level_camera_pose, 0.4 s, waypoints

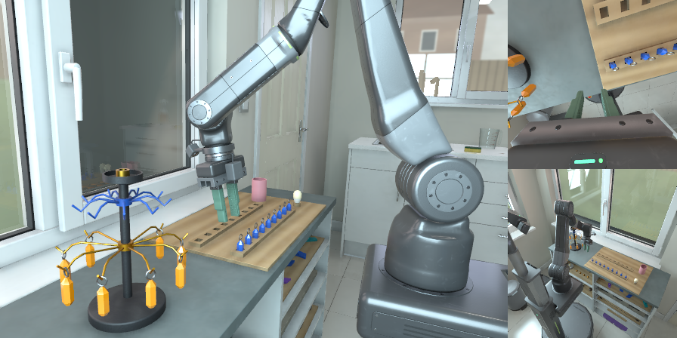R -47 248 738, 17 98 -4, 57 -7 82, 32. Base. Camera 381, 1 19 98, 100 -3 0
R488562435517598496557493582032 B500500500

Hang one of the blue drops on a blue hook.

R491571452523597489543500590032
